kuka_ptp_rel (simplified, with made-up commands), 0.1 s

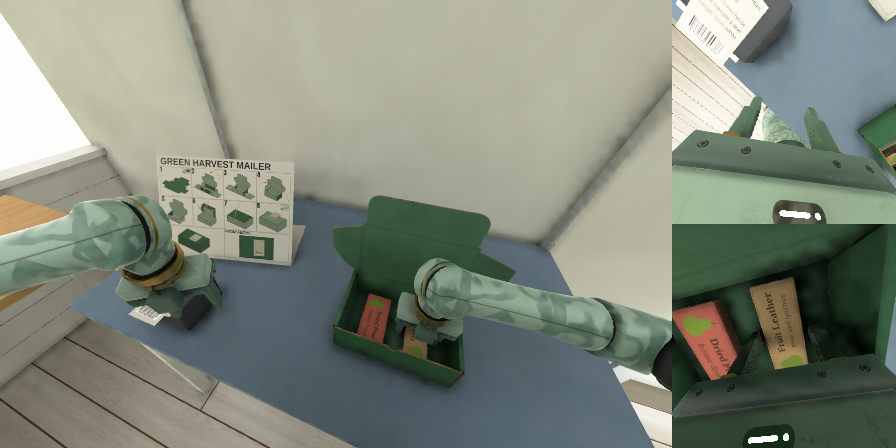R joints 66 45 -76 122 93 -114 131, 423 -181 18, 12 -4 -99, -34 -94 0, 64. L joints 86 62 -73 133 119 -118 123, 412 256 147, 13 4 -99, 25 -97 0, 60. Torso joints 259. Base. Head 0 39. Camera 186 0 524, 78 0 -63, 0 -100 0

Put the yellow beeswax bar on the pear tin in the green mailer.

R: PTP_REL {A1 3.77, A2 0.27, A3 -0.16, A4 1.96, A5 5.13, A6 -2.70, A7 3.05}
L: PTP_REL {A1 -0.08, A2 1.44, A3 0.19, A4 -3.86, A5 -0.52, A6 0.59, A7 0.46}
